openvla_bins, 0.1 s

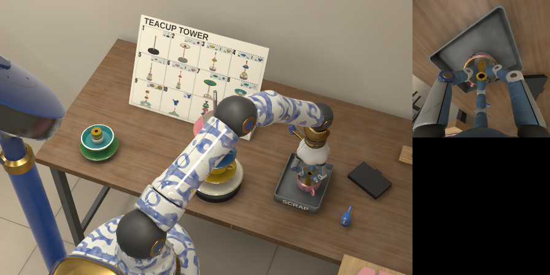R 299 104 1990, 2 63 77, 99 -10 6, 16, tips 0 -16 146, 14 8 146, -14 8 146. Camera 1686, -2 -63 -78

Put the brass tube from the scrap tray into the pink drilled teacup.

128 128 128 128 128 128 0 128 129 127 126 127 127 130 127 127
